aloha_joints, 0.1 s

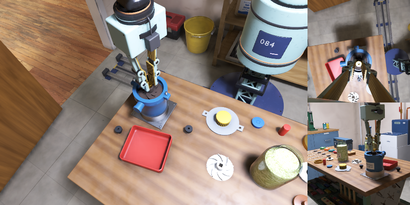R joints 26 33 117 0 30 -99, 631 -296 979, 0 0 -100, -96 29 0, 23. Torso joints 157. Camera 955 -18 1481, -43 -36 -83, -51 85 -11
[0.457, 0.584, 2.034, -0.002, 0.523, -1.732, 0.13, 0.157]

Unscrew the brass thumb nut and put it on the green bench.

[0.457, 0.582, 2.033, -0.002, 0.526, -2.088, 0.00, 0.157]
